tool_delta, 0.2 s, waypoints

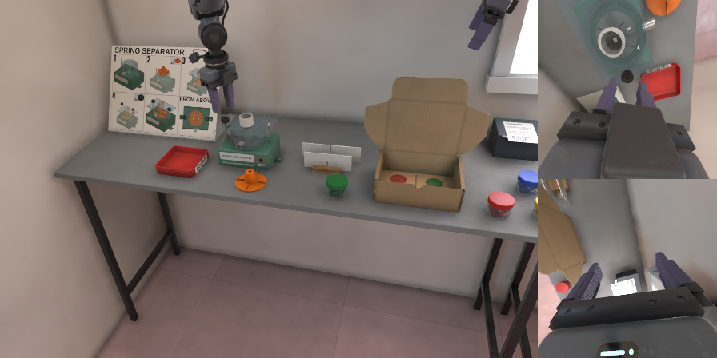R 512 362 1120, -22 94 26, 34 -17 92, 94. L -172 526 1143, 0 100 0, -74 0 -67, 38. Base. Camera 697, -4 57 82, 100 7 0

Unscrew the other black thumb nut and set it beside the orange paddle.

L500500506500500480500 B500500500
